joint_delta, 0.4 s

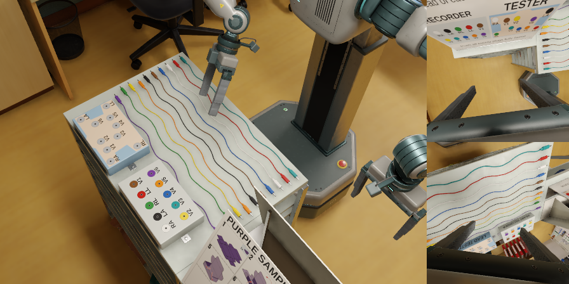R joints 115 12 -123 128 54 -60 -23, 551 19 167, 53 18 -83, 35 85 41, 128. L joints 124 86 -114 106 95 -99 20, 453 587 230, 0 0 -100, 0 -100 0, 128. Torso joints 740. Base. Camera 1055 734 1241, -33 -45 -83, -81 59 0

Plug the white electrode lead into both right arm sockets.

R465534475466684287611500 L500500500500500499500500 B500500500
